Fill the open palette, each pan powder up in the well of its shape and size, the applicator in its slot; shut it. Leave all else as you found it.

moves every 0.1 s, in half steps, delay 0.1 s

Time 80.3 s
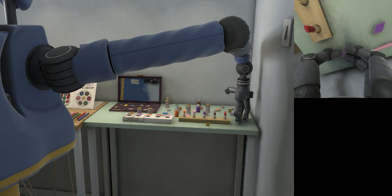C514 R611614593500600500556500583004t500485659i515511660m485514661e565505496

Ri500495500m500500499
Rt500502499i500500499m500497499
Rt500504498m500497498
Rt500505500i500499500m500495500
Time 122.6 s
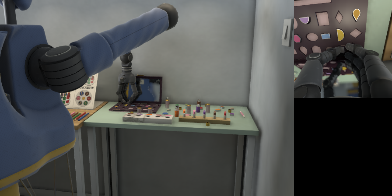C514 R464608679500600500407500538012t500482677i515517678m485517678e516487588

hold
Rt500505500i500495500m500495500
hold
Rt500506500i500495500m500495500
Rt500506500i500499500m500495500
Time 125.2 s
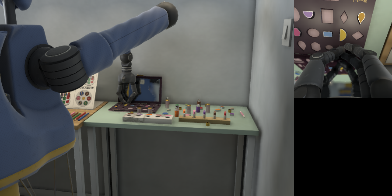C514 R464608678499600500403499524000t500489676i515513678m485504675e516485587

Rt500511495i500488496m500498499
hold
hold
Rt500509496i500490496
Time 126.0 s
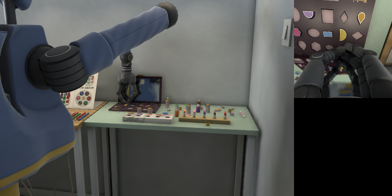C514 R464607678499600500403499524000t500488676i515514679m485504675e516485587

Rt500495500i500504500m500505500
Rt500493500i500505499m500509501
Rt500493500i500502499m500511502
Rt500495500i500500499m500511503
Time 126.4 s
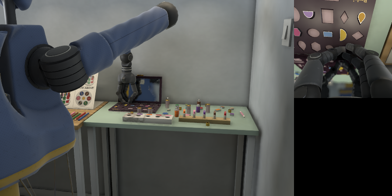C514 R464608678499600500403499524010t500482676i515518678m485512676e516485587

Rt500499500m500506502
Rt500501500m500502501
Ri500499500
Rm500499500
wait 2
R494498499500490500500
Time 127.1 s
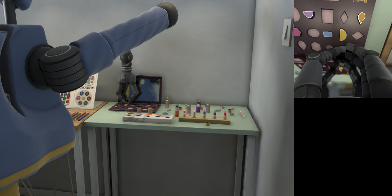C514 R464608678499600500403499524013t500481676i515517678m485517678e516485587

R491500499500482500500
R492500498500486500500
hold
hold
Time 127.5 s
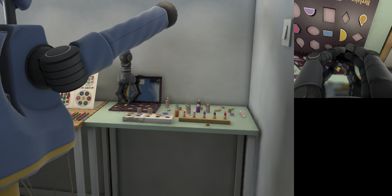C514 R463608678499600500401499515013t500481676i515517678m485517678e515485588

hold
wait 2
R499500502
hold
Rt500500501
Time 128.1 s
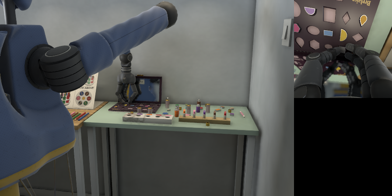C514 R463608678499600500401499515012t500482676i515517678m485517678e515485588

hold
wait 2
Rt500505500i500496500m500496500
hold
Rt500505500i500496500m500496500
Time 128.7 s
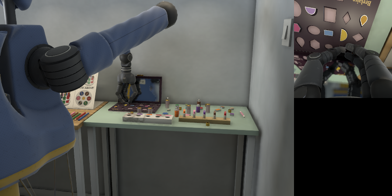C514 R463608678499600500401499515008t500485677i515516678m485515678e515485588

Rt500506500i500501500m500501500
Rt500506500m500501500
Rt500502499i500499500m500499500
Rt500505497i500494498m500495498
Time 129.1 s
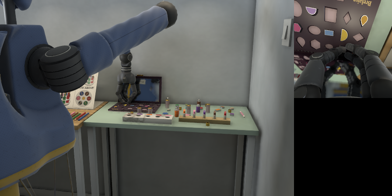C514 R463608678499600500401499515007t500488678i515517679m485516678e515485588

Rt500509495i500490497m500491497
Rt500512494i500489496m500489496
Rm500491497
Rt500509496m500493498
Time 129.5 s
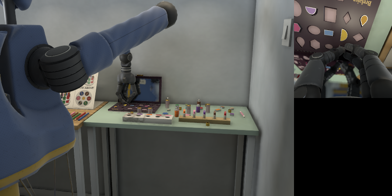C514 R463608679499600500401499515001t500490676i515514677m485512677e515485588

hold
hold
R498496499
R498492499
R498488499
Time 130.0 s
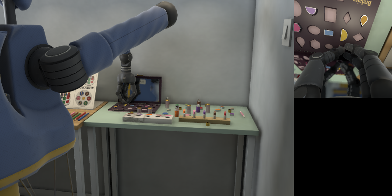C514 R463607679499600500401499515001t500489676i515514677m485511677e515485588

R497486498
R497486498
R498488499
hold
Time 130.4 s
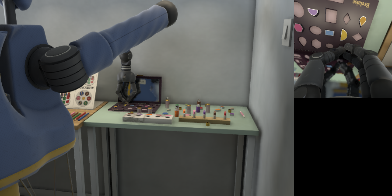C514 R463605678499600500401499515000t500489676i515513677m485511677e515483587

hold
hold
R497500501500514500500
R499502502500524500500
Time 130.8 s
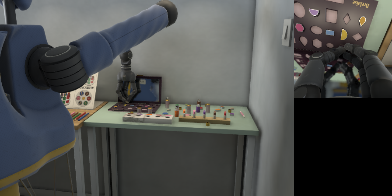C514 R463605678499600500402499519000t500489676i515513677m485511677e516484587

R499506502500518500500
R497506501
R498506499
R498504499t500511495i500493498m500495498
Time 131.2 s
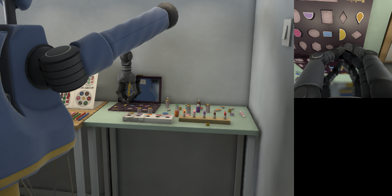C514 R464607679499600500404499527000t500489676i515513677m485511677e516486587

R498506499
R496506500
hold
hold
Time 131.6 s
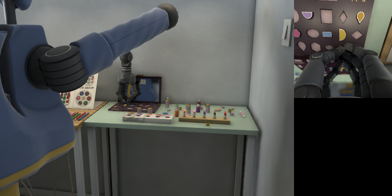C514 R463608679499600500404499527000t500489676i515514677m485511677e516487588

R498502499
hold
R498498499
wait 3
Rt500509496i500494498m500496498
Rt500504498i500498499m500498499
Rt500499500i500501500m500501500
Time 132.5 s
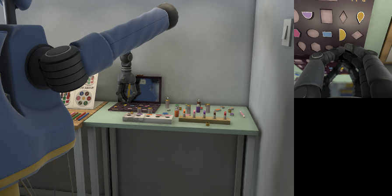C514 R464608679499600500404499527001t500489676i515514678m485511677e516487588

Rt500498500i500502500m500502500
Rt500496500i500503500m500503500
Ri500503500m500503500
hold
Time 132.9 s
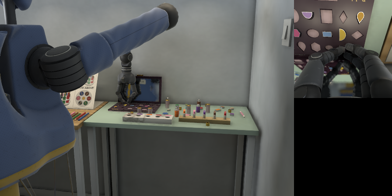C514 R464608679499600500404499527006t500486676i515517678m485514677e516487588

Rt500498500
Ri500498500
hold
hold
